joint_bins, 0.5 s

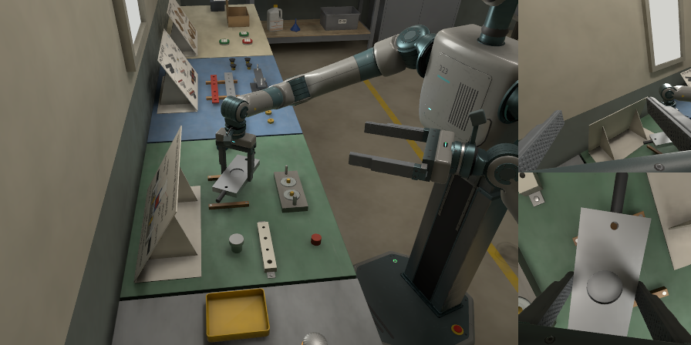R joints 52 37 -45 83 -123 103 -14, 668 -340 936, 0 0 -100, 69 -72 0, 90. L joints 39 53 -11 134 -107 49 10, 586 185 1363, 66 -74 -7, -75 -66 -5, 128. Torso joints 824. Base. Camera 1071 744 1829, -33 -72 -61, -91 41 0

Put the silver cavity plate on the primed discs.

126 138 116 152 139 125 233 159 128 128 128 128 128 128 128 255 129 128 128 128
